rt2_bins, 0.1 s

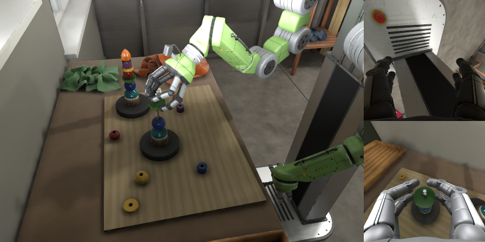R 593 62 1014, 72 36 -59, 45 -90 0, 12, tips 18 -16 144, 18 12 142, -18 29 147, -18 -30 146. L 88 67 508, -33 -46 -82, 4 -88 48, 126, tips 18 74 147, 18 -74 147, -18 -74 147, -18 74 147. Base. Camera 624 698 1489, -13 -74 -66, -99 17 0

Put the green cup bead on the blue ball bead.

0 128 128 119 128 128 128 230 128 128 128 128 128 128 128 128 128 128 128 128 128 128 128 128 128 128 0 128 128 128 128 128 128 128 128 128 128 128 128 128 128 128
